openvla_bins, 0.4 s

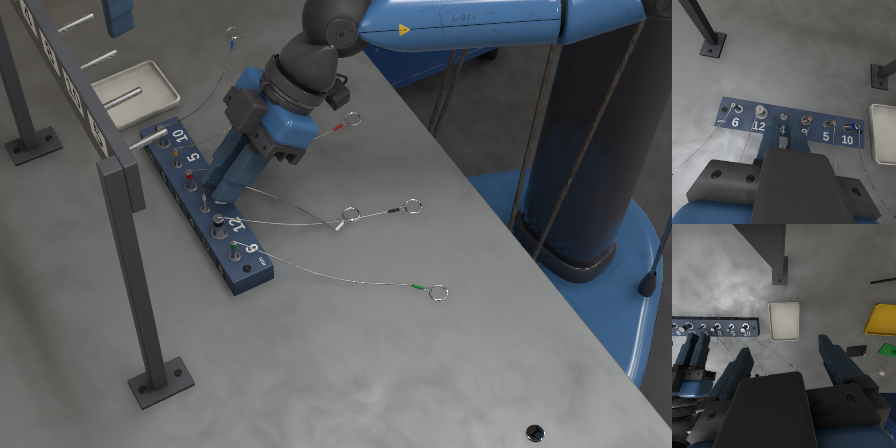R -261 -243 1196, -2 59 80, -66 -61 44, 94. L -122 -44 1204, -56 71 42, -50 -70 52, 16. Camera 1000, 2 -59 -80

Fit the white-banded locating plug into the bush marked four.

128 128 128 128 128 128 255 151 93 102 128 128 128 45
